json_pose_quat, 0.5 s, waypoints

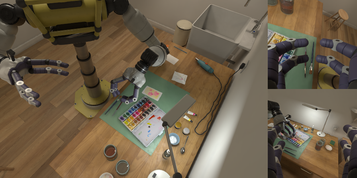R 615 -101 447, 50 84 -20, 86 -46 22, 202, tips 29 -117 235, 29 116 235, -29 116 235, -29 -116 235. L 606 223 165, 33 -66 -68, -64 -68 36, 33, tips 29 34 213, 29 -24 211, -29 -24 211, -29 24 211. Camera 1162 164 1085, -54 16 -82, 24 97 3
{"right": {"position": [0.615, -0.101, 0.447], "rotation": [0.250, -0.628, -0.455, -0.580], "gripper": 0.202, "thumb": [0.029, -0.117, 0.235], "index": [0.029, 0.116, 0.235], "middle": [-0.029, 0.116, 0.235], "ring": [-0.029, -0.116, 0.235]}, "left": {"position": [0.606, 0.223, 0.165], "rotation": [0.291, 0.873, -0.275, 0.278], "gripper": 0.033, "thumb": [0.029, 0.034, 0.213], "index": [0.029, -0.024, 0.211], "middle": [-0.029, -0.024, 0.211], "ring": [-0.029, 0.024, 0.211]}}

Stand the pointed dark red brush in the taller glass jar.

{"right": {"position": [0.615, -0.102, 0.447], "rotation": [0.250, -0.627, -0.455, -0.581]}, "left": {"position": [0.624, 0.171, 0.097], "rotation": [0.296, 0.892, -0.275, 0.204], "gripper": 0.019, "thumb": [0.029, 0.025, 0.210], "index": [0.029, -0.019, 0.210], "middle": [-0.029, -0.019, 0.210], "ring": [-0.029, 0.018, 0.210]}}
